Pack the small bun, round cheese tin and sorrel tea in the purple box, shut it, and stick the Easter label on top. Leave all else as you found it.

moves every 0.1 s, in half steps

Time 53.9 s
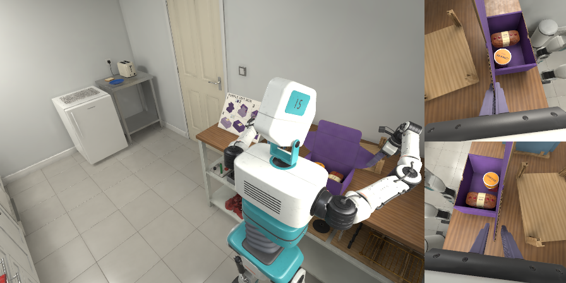C534 R692716495473593526570500571022e668667416 L626716560527593474429501429003e545673540

hold
hold
hold
hold
R494500494498516500500 L494500494500484500500
R487500487498532500500 L487500485500466500500
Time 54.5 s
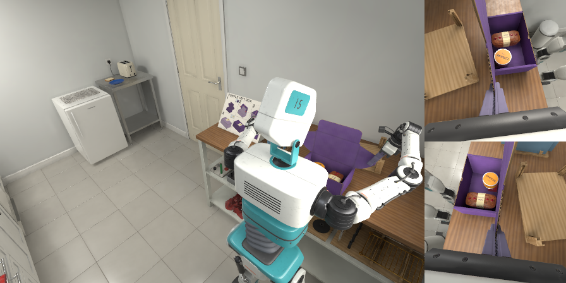C534 R691716495473593527571500570002e669668414 L626716560527593475431500428002e543674541

R481500485500538500500 L485500481500462498500
R479500485500540500500 L487500481500462500500
R479500487498540502500 L489500481498462500500
R479500489498538502500e508496460 L491500480498462500500
R478500491498538502500e506492466 L493500478500462500500
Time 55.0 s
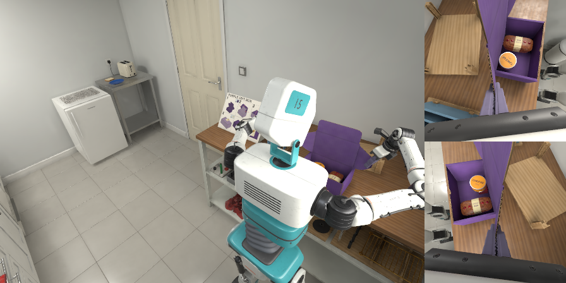C534 R686716491487593535593499537002e674670397 L622716554535593487464501407002e530680545

R478500493498538502500 L493500478500460500500
R478500495498538502500 L495500478500462500500
R478498497498538502500 L497500478500462500500
R476498499498538502500 L499500478498462500500
R476498499498538502500 L501500478500462500500
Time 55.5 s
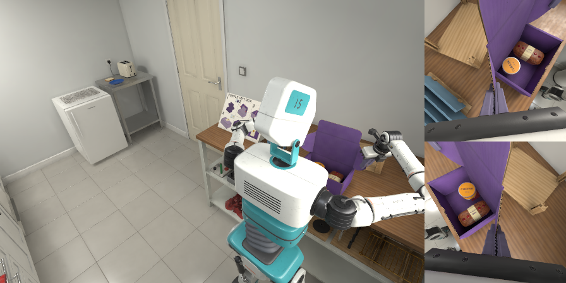C534 R680716490500592538600500501002e674668391 L621716548538593501500501400002e525681546

R476500501498538502500 L503500478500462500500
R478500503498538502500 L503500478500462500500
R478498505498538502500 L505500478500462500500
R478498507498538502500 L507502478500462500500
R478500507498538500500 L509502478500462500500
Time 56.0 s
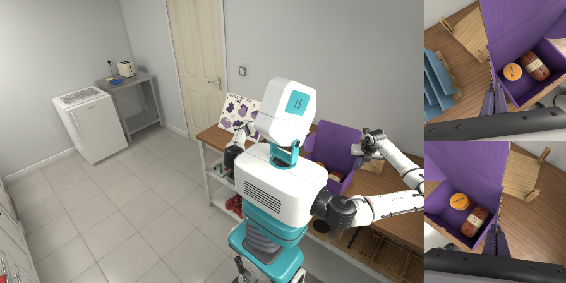C534 R674716491513593535593500464002e674667394 L622716542535593514536500407002e530681545

R478500509498536500500 L509502480500462500500
R479500511498536502500 L511502481500462500500
R479500511500536502500 L513502481502464500500
R481502511502534498500 L511504483504466496500
R482504509504532496500 L509506482506470492500
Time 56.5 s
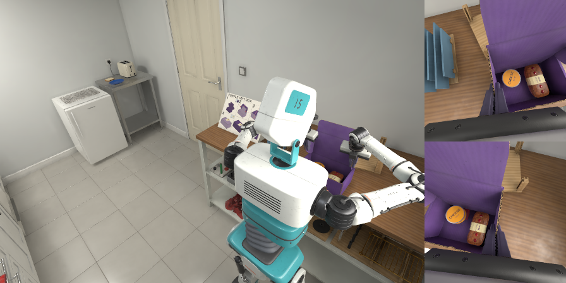C534 R668716494526592530575500434002e672665403 L625716536529592526567500425002e539681542

R482510503510524491500 L505512484511476489500
R484514497517516485500e500500498 L499518486517484483500
R486518493519508481500 L493522488521492479500e478532503
R490520492519502481500 L490522492523498479500e474534503
R493522490519496481500 L490524494523504481500
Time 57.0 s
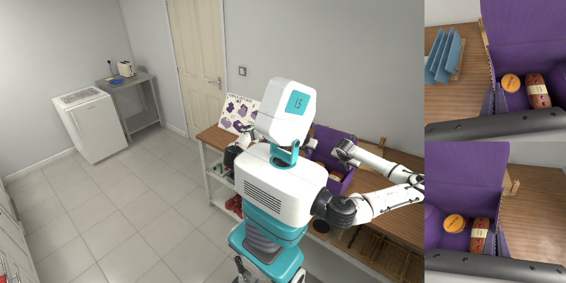C534 R665720494544580540566502425002e673667401 L624720533539581544576499435002e537687542

R495520488517492481500 L488524495523508481500
R495518490513492483500 L490520497521508485500
R496514492511494487500 L492518498517506489500
R498508496504496492500 L496512498510504495500
hold
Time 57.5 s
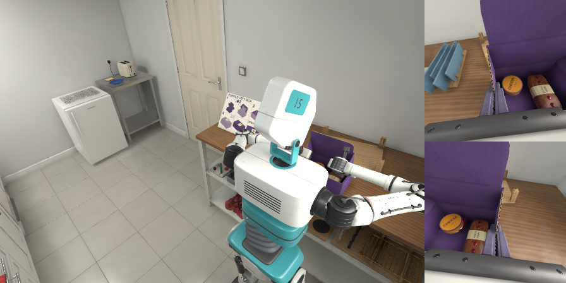C534 R664725491553567553571500429002e674672396 L622725532552567553572500430002e529692543

R498500500
L498502498500500500500
hold
R498500500500500502518
hold
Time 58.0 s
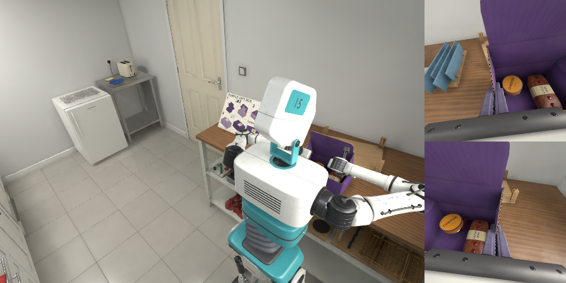C534 R664725491553567553571501429002e674672396 L622725532552567553572500430002e529692543

L500502500
hold
R498496496
R487472483
R471444471
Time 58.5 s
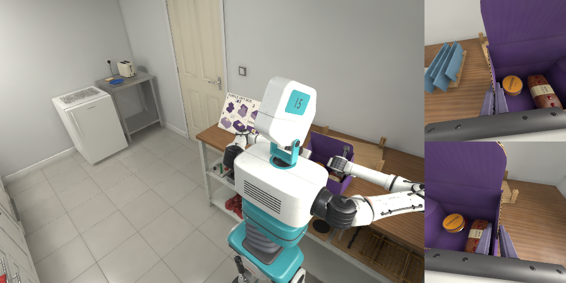C534 R661721489552567553571501429020e674671396 L622725532552567553572500430002e529692543

R464426468498496500500
R459420476498490500500e498454492
R458412494500480500500e499448482
R460406508502470500500e497454472
R465406516502464500500e496460466
